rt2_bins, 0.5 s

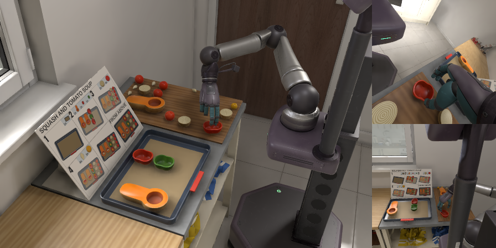R 380 98 86, 1 1 -100, -39 92 0, 59, tips 15 9 124, 24 84 125, 6 84 125, -10 40 66, -21 39 60. Base. Camera 33 1331 1080, 27 -73 -63, -93 -36 1

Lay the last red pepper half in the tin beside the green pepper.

0 127 129 127 128 128 128 98 128 128 128 128 128 128 128 128 128 128 128 128 128 128 128 128 128 128
